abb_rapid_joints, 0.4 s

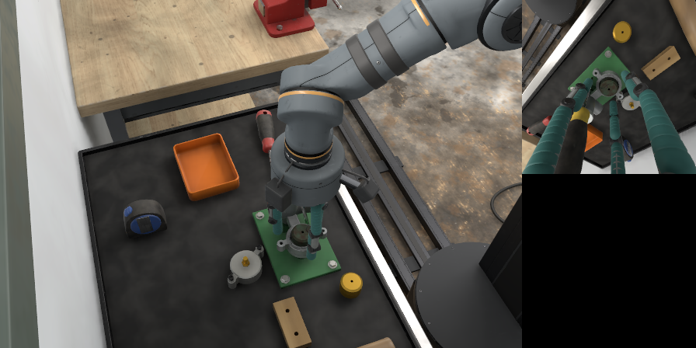R joints -43 53 66 60 -17 63 -26, 653 31 1039, 0 0 -100, 1 100 0, 66. Torso joints 985. Base. Camera 850 457 1775, -18 -60 -78, -95 32 -2
MoveAbsJ [-43.3,52.5,66.4,60.2,-16.8,62.7,-25.7], vmax, fine, tool0;
g_MoveTo 66.2;
Set_torso [984.6];
Set_base [0.0,0.0,0.0];

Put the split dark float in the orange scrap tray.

MoveAbsJ [-43.5,52.6,66.3,60.3,-16.8,62.6,-25.6], vmax, fine, tool0;
g_MoveTo 30.2;
Set_base [0.0,0.1,0.0];
